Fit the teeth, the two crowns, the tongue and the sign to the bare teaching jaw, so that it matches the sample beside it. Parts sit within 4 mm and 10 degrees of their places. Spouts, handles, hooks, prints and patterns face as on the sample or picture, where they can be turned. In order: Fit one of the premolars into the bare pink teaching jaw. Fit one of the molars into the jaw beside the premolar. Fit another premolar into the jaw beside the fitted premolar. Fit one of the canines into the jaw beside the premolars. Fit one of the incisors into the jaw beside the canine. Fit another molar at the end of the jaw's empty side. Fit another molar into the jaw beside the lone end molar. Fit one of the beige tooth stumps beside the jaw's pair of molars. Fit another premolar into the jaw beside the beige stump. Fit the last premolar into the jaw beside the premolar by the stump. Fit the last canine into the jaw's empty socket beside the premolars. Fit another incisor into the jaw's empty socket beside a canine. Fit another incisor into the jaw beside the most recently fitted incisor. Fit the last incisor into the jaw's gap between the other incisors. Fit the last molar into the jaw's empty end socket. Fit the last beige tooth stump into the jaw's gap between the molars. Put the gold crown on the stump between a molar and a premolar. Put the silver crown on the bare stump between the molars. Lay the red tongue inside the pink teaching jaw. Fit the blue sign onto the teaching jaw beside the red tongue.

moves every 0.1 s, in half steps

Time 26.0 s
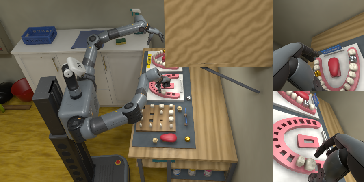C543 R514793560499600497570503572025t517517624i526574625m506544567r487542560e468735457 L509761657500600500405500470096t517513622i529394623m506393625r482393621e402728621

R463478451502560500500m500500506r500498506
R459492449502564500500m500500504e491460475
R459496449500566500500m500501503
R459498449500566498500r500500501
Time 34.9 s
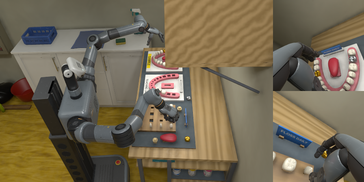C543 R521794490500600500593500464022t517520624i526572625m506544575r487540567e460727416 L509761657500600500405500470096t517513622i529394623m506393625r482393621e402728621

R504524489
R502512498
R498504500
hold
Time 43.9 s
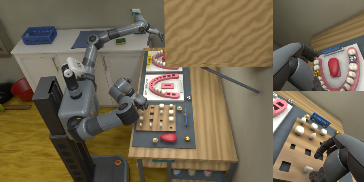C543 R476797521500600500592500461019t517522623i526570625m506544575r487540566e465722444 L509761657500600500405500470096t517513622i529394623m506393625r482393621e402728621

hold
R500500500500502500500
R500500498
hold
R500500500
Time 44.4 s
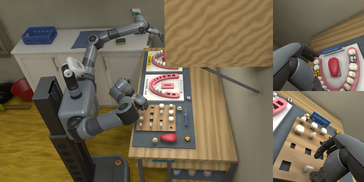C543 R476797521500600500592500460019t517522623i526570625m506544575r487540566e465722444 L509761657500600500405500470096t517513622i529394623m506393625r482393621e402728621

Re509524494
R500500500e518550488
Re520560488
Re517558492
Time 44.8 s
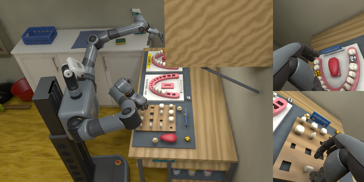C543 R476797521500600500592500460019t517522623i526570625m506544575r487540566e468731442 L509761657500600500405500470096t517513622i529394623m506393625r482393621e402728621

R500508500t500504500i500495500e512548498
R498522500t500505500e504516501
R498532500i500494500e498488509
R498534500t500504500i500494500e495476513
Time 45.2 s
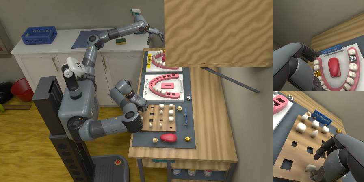C543 R476800521500600500592500460013t517525623i525566625m506544575r487540566e469735443 L509761657500600500405500470096t517513622i529394623m506393625r482393621e402728621

R498528500t500504500i500494500e495478513
R500516500i500494500
R500506500t500504500i500494500
Rt500504500i500494500
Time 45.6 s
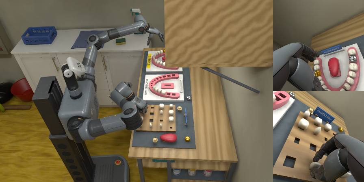C543 R476805521500600500592500460005t517530624i525559625m506544575r487540566e468733445 L509761657500600500405500470096t517513622i529394623m506393625r482393621e402728621

Rt500504500
Rt500503499i499495498
R500496498t501507498i499492496m500500497r500500498
R500482498t501510497i499489495r500500497
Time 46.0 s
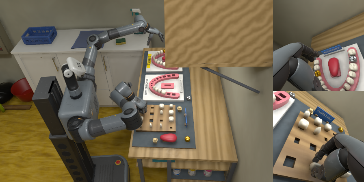C543 R476805521500600500592500460003t516530624i524556625m506544574r487541566e468732444 L509761657500600500405500470096t517513622i529394623m506393625r482393621e402728621

R501460504i499490496m500500497
R504432511500496500500i499491497m500500497r500500497e486456501
R513418532500492500500t502506499i499494499m500500497r500500497e477434515
R525424572500482500500t502505499i499495499m500500497e480452543
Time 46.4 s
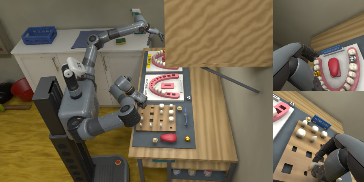C543 R478792525500600500593500463003t516531623i524556625m506544570r487541562e465724445 L509761657500600500405500470096t517513622i529394623m506393625r482393621e402728621

R536444605500474500500m500500497r500500497e490484568
R544470622500470500500r500501498e493504581
R547486627500468500500t502507498i500493497e490516590
R547492627502468500500t502508498i499492497m500501498r500501499e486522591
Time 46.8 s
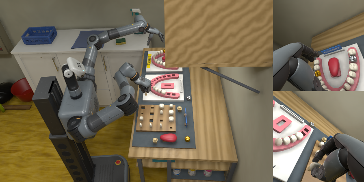C543 R486784550499600499599500484003t516531624i524556625m506544567r487541559e463723463 L509761657500600500405500470096t517513622i529394623m506393625r482393621e402728621

R545496625502468500500t502509498i499491497r500501498e480528590
R543504618502468498500t502510497i499490496m500501498e478542588
R537522598502474498500t502511497i499489495m500500498r500501498e481560576
R523548559504486497500e495568544
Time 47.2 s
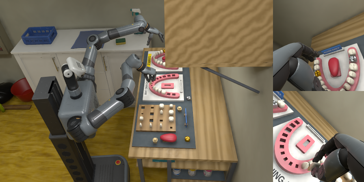C543 R495785575499600498600501506003t516531623i524556625m506545565r487542557e458732482 L509761657500600500405500470096t517513622i529394623m506393625r482393621e402728621

R509558523504494497500i499489496e506558517
R505546503m500500499e508540500 L501498496
R502526498t502507498i499492497
R500512500t502504499i499495498
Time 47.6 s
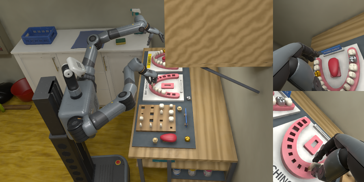C543 R497794578500600500600500509003t516531623i524556625m506545564r486543557e459741484 L510761657500600500405500470096t517513622i529394623m506393625r482393621e403728621

R498504502m500500502r500499502
Rt502505499m500500503
Rr500499502
R502500498500500502500
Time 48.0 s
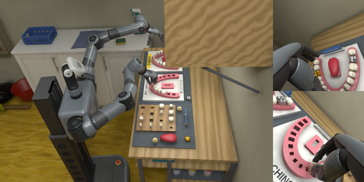C543 R496795578500600500600500509004t517530623i524556625m506545566r487542559e459741484 L510761657500600500405500470096t517513622i529394623m506393625r482393621e403728621

R504504499499498504500e498498500
R504508501e496496503
R504510501500498502500e499498504
R502510500 L498498500
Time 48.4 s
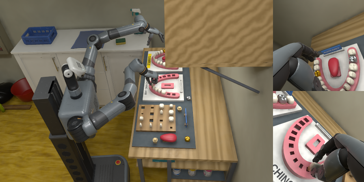C543 R497796579498600499599502510004t517530623i524556625m506545566r487542559e459741485 L509761657500600500405500470096t517513622i529394623m506393625r482393621e403728621

R502510498
R500508498
hold
Rt501507498m500499501r500500501
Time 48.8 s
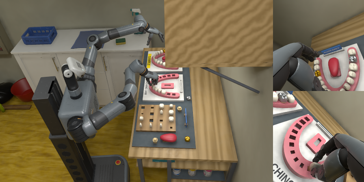C543 R497798578498600500599502510004t517530623i524556625m506545566r487542559e459741484 L509761657500600500405500470096t517513622i529394623m506393625r482393621e402728621

Rt501508498i499493498
Rt501509498i499492497m500500499r500500499
R500506500t502512497i499488496m500501498r500501498
R500514500498502500500t503515496i499485494
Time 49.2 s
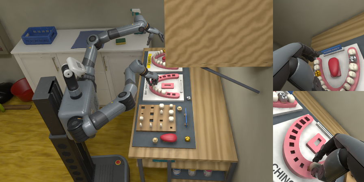C543 R497798578498600500599502510003t516531623i524556625m506544566r487542559e459741485 L509761657500600500405500470096t517513622i529394623m506393625r482393621e402728621

R500522500m500500498r500501498
R500526500500502500500m500500498
R500526500
R500524500
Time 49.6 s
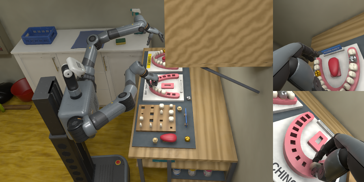C543 R497801578498600500600502509002t516532623i524556625m506545564r486543557e459743485 L509761657500600500405500470096t517513622i529394623m506393625r482393621e402728621

R500518500
R500518500e501514504
R500516500e502514500
R500508500
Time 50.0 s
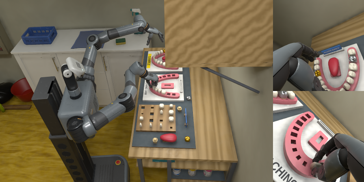C543 R497802579498600500600502509002t516532623i524555625m506545563r486543557e459745485 L509761657501600500405501470096t517513622i529394623m506393625r482393621e402728621

R500502500
R500502500
R500502500
hold
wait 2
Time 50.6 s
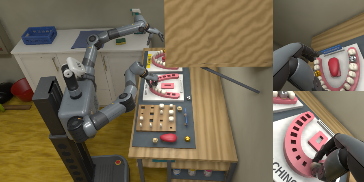C543 R497802579498600500600502509002t516531623i524555625m506545563r486543557e459745485 L509761657500600500405500470096t517513622i529394623m506393625r482393621e402728621

Rt504516495 Lm500513500r500505501
Lm500539491r502527499
Li500501500m500557469r505559479
Lm500547455r504559453
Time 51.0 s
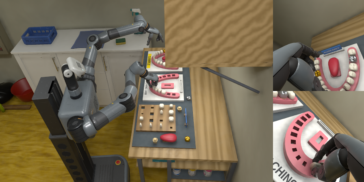C543 R497802579498600500600502509002t516532623i524555625m506545563r486543557e459745485 L509761657500600500405500470083t517513622i529394624m506432615r485423619e402728621

Lm500524460r502537449
hold
hold
Lm500501498r500500496
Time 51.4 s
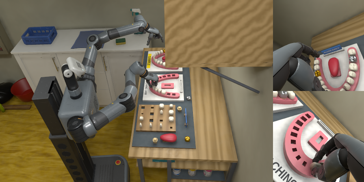C543 R497802579498600500600502509002t516532623i524555625m506545563r486543557e459745485 L509761657500600500405500470071t517513622i529395624m506456575r487460568e402728621

Rt503509498i499491497 Lt500496501i499509501
R500500500t501502500i500498500 Lt500490502i499515502
Rt500499500i500501500 Lt500489501i499516501
R502500500t500499500i500501500 Lt500488500i499513500
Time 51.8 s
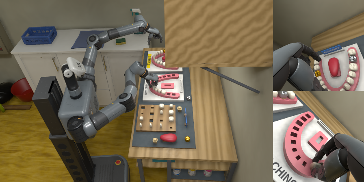C543 R497802579498600499600502509005t516530624i524557625m506545563r486543557e459745485 L509761657500600500405500470053t517503624i527411625m506456575r487460567e402728621

R500494500t500498499i500502499 Lt500488500i499511500
R500482500t500498500i500503500 Lt500487500i500505500
R500464492500502500500t501493500i501509500m500499503r500499503e501474494 Lt500493500i500505500
R501442475t501495500m500499507r500499505e505446476 Lt500495500i500504500
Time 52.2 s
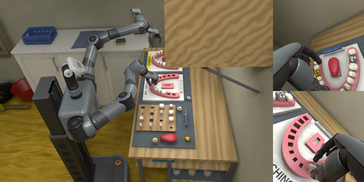C543 R497796577498600499600502508011t516526623i525563625m506544565r487542558e459742484 L509761657500600500405500470036t517490623i527419625m506456575r487460567e402728621

R503438446t501498500m500498507r500499505e519442447 Lt500496500
R507456407t500501500m500500506r500499505e536458409
R509478379t500502500m500500505r500499505e544488378
R511492367500502500500m500501504r500499504e536498370 Lt500498500i500504499r500500499
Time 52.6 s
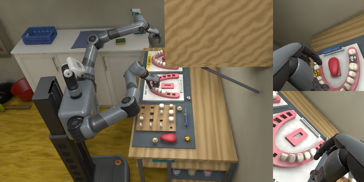C543 R499787556499600500600501508013t517525623i525566625m506543573r487541565e466733466 L509761657500600500405500470031t517487623i526422625m506456575r487460567e402728621

R510496365e520494373 L504500497t500501500i500499500
R507498368498502502500e506494372 Lt500499500i500499500
R508498372498502502500r500500501e494498377 L496500501
R507496370e482498377 Lr500500501
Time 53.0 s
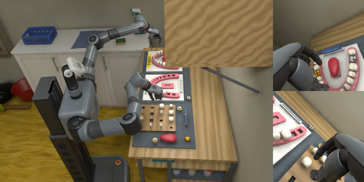C543 R501786528499600500600501506013t517526623i525566625m506544575r487540566e468732437 L509761657500600500405500470031t517486623i526422625m506456575r487460566e403728621

R509496369498502500500e470498378
R509496369e459502382
R509496369e447502384
R509498369498502500500e436502391
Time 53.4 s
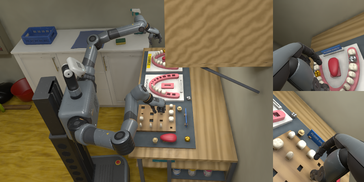C543 R503785503499600500600501506013t517526623i525566625m506544575r487540567e459732410 L509761657500600500405500470031t517486623i526422625m506456575r487460567e402728621

R507498370e426502399
R507496370e415502406
R507494370500502500500e405498416
R508496372e402496431
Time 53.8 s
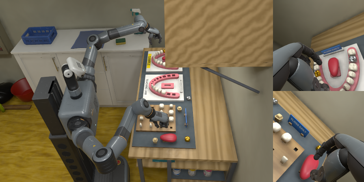C543 R505785474500600500600500504013t517526623i525566625m506544575r487540567e440732389 L509761657500600500405500470031t517486623i526422625m506456575r487460567e402728621

R510496371
R510494371500502500500
R507494370
R507496370498502500500
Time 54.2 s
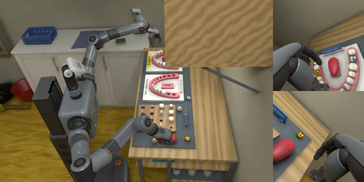C543 R508783441500600500600500503013t517526623i525566625m506544575r487540567e418732379 L509761657500600500405500470031t517486623i526422625m506456575r487460567e402728621

R508496372498502500500
R510494371500502500500
R508494374500502500500
R507496380500502500500
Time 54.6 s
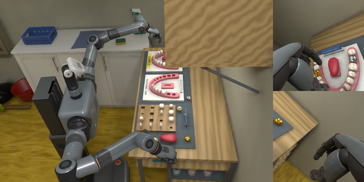C543 R510782417500600500600500502013t517526623i525566625m506544575r487540567e402731376 L509761657500600500405500470031t517486623i526422625m506456575r487460567e402728621

R507496390
R506496411
R504500434498502500500
R502504463
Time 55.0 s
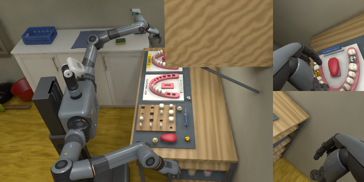C543 R511782395500600500600500501013t517526623i525566625m506544575r487540567e398731376 L509761657500600500405500470031t517486623i526422625m506456575r487460567e402728621

R501506484
hold
R500500498
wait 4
R500500502
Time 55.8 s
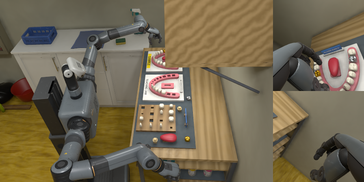C543 R511783394500600500600500501013t517526623i525566625m506544575r487540567e398731376 L509761657500600500405500470031t517486623i526422625m506456575r487460567e402728621

hold
hold
hold
R498496500 L500494500
R498486500e498486498 L500486500e502486500
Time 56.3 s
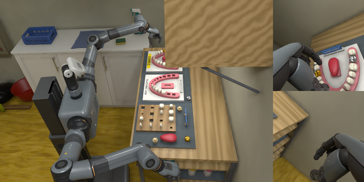C543 R511782395500600500600500501013t517526623i525566625m506544575r487540567e398731376 L509760657500600500405500470031t517486623i526422625m506456575r487460567e402728621

R500474500e500472500 L500474500e500472500
R500462500e500464500 L500464500e500464500
R498456500e500464500 L500456500e502462500
R500452500e498462500 L500452500e502460500
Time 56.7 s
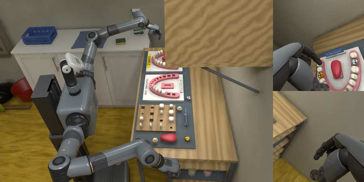C543 R511775395500600500600500501013t517526623i525566625m506544575r487540567e398724376 L509753657500600500405500470031t517486623i526422625m506456575r487460567e403721621

R500456500e500460500 L500454500e502460500
R500460498e500460500 L500460500e500460500
R500460500e500460500 L500460500e500460500
R500462500e500460500 L500462500e500460500
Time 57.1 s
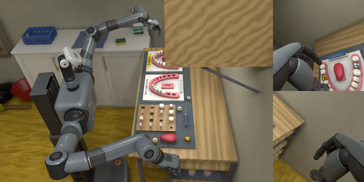C543 R511765395500600500600500501013t517526623i525566625m506544575r487540567e397715376 L509743657500600500405500470031t517486623i526422625m506456575r487460567e403712621

R500462500e500460500 L498462500e500460500
R500462500e500462500 L500462500e500462500
R500464500e500462500 L500464500e500462500
R500462500e500462500 L500462500e500462500
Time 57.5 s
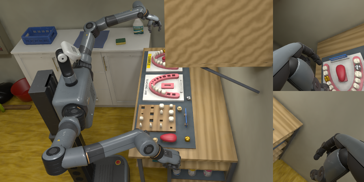C543 R511756394500600500600500501013t517526623i525566625m506544575r487540567e398706376 L509734657500600500405500470031t517486623i526422625m506456575r487460567e403704621

R500462500e500462500 L500460500e500462500
R500462500e500462500 L498464500e500462500
R500462500e500462500 L500462498e500462500
R500462500e500462500 L500462500e500462500
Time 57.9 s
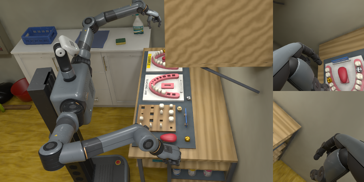C543 R511747395500600500600500501013t517526623i525566625m506544575r487540567e398698376 L509725657500600500405500470031t517486623i526422625m506456575r487460567e403695621

R500462500e498462500 L500462500e500462500
R500464500e498464500 L500462500e500464500
R500466500e498466500 L500466500e500466500
R500466500e498466498 L500468500e500466500
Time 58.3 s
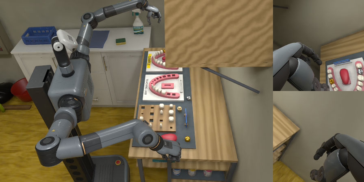C543 R511739394500600500600500501013t517526623i525566625m506544575r487540567e398689376 L509718657500600500405500470031t517486623i526422625m506456575r487460567e403687621

R500470500e500464498 L500470500e498466502
R500476500e500466500 L500478500e496468503
Re500480500 L500490500
L500496500
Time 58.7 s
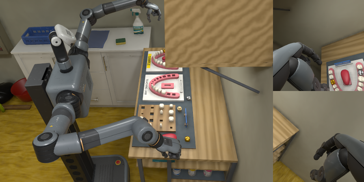C543 R511735394500600500600500501013t517526623i525566625m506544575r487540567e398683376 L509714657500600500405500470031t517486623i526422625m506456575r487460567e403681621

hold
R500498500
hold
hold
L498498500500498500500
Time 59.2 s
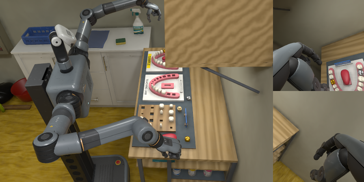C543 R511735395500600500600500501013t517526623i525566625m506544575r487540567e398683376 L509714657500600500405500470031t517486623i526422625m506456575r487460567e403681621

L495502505
L488508511498494502500
L481512518498490502500
L477518525496488503500
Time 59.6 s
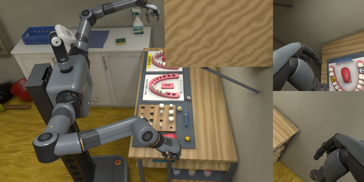C543 R511735394500600500600500501013t517526623i525566625m506544575r487540567e398683376 L507715659499600499406499466031t517486623i526422625m506456575r487460567e401682622

L472526531496486503500
L466536532495484503500
L465546530493482504500e479532515
L467556527491480506500e481540514
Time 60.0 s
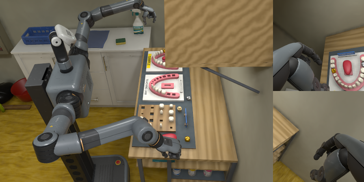C543 R511735394500600500600500501013t517526623i525566625m506544575r487540567e398683376 L500723666497600495411495455031t517486623i526422625m506456575r487460567e397687624

L471568518489480506500e484544514
L475582509488480509500e488550513
L487590495488482509500e494558511
R500500498 L501598475485484507500e500560508
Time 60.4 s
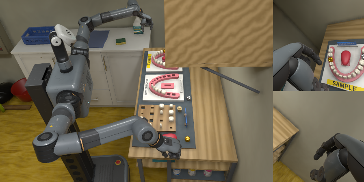C543 R511735395500600500600500501013t517526623i525566625m506544575r487540567e398683376 L495740667493599485419486443031t517486623i526422625m506456575r487460567e394698627

L513606456486486509500e511562506
L527608435486490509500e521568504
L541606412486494509500e535574499
L554600386488500509500e543570493
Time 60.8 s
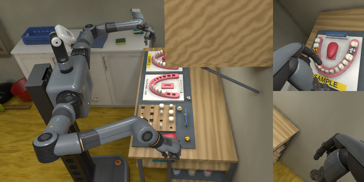C543 R511735394500600499600500501013t517526623i525566625m506544575r487540567e398683376 L498761656488596474425475439031t517486623i526422625m506456575r487460567e399713628

L567588363489504508500
L571574342493508506500
L575558323495512503500e574554472
R500500500 L572542309496516503500e581540467
